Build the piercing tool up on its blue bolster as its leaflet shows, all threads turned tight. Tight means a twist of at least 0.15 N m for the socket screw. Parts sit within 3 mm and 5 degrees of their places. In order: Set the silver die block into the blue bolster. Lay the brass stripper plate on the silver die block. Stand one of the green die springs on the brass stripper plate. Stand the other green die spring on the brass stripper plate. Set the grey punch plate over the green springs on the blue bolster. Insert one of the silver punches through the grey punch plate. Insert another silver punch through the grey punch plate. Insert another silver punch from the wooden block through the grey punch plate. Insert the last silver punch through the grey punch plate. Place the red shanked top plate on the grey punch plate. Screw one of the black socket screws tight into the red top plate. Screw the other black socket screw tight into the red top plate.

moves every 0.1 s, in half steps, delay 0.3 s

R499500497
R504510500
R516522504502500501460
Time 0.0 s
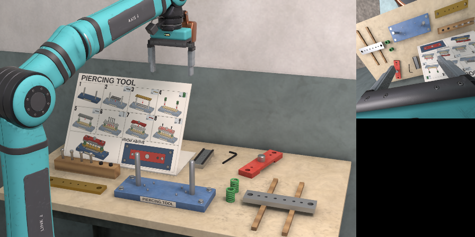C520 R494606633500600500409500540110

R535550510503498504460
R559580517503498506460
R579606523504498509471
R590622527503498511500
R591628530505498512500
R593630531506496510500
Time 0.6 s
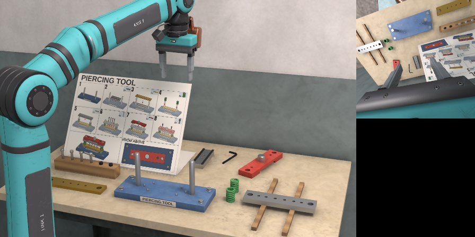C520 R499613634498600501408498540065

R587632537506496510500
R579632544506496510500
R561634559506498510500
R539632574504498509500
R505624590504498509500
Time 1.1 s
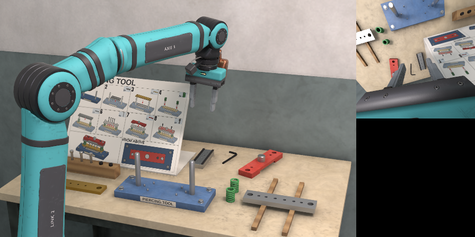C520 R516637640491599504408490538054

R472612601504498509500
R454598596503498506500
R454588579503498504500
R465574554
R479558530
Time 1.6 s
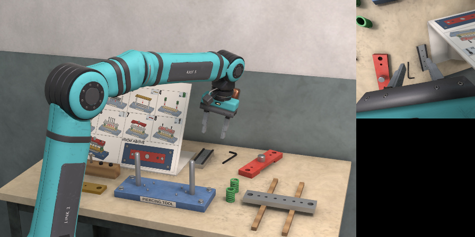C520 R525667657482598507409481535054

R491536511502500501500
hold
hold
hold
hold
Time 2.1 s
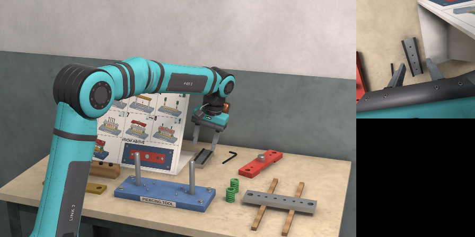C520 R519681669480598507409479535054

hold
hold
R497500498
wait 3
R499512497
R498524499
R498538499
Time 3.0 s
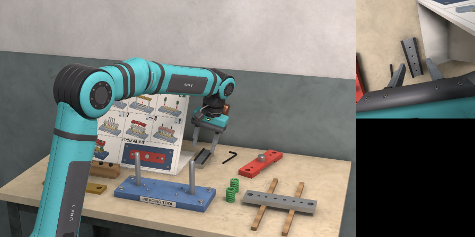C520 R518682669480598508409478534054

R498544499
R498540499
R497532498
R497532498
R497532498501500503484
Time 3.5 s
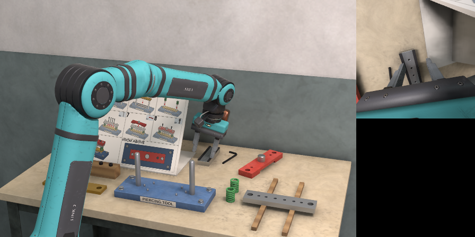C520 R519687669480598508409479534053

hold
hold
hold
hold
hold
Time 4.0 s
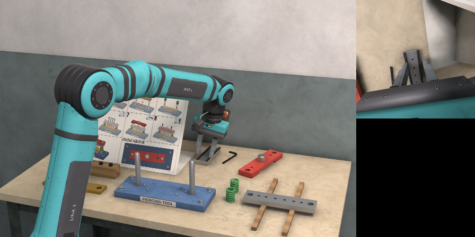C520 R520688668482598508408481534036

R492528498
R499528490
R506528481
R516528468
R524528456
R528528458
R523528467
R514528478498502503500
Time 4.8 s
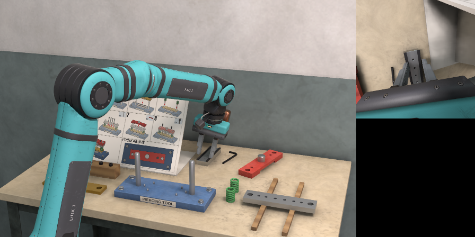C520 R520688668482598508408480534034

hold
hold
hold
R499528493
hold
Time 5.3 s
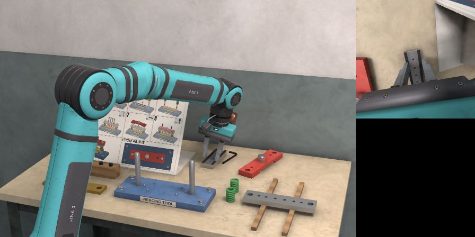C520 R524688662481598509408479534034

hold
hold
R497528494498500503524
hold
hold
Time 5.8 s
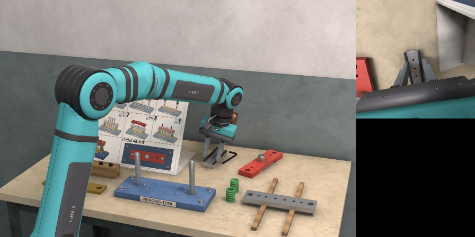C520 R525688661481598509408479534034

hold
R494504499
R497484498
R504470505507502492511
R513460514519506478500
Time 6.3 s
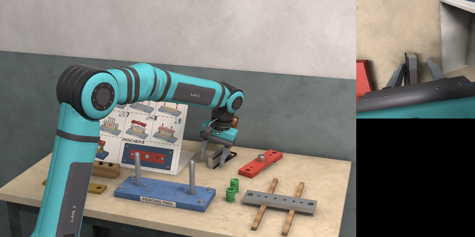C520 R525691661480598508409479535059

R520456522531510465500
R525454530541514454500
R526458531541516454500
R523470524535516458500
R516488516525512471500
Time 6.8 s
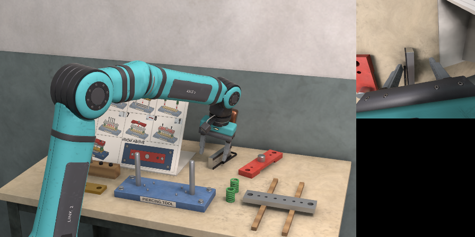C520 R527686663489598516408484535070

R509506509
R505512503507502492500
R500512500
hold
hold
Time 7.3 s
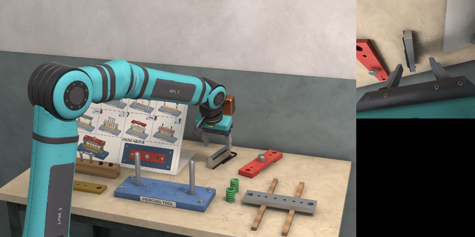C520 R531680667516592537409499542070

hold
R502506497488506505481
R504514493474510513500
R506522490457518524500
R507526488447522530500
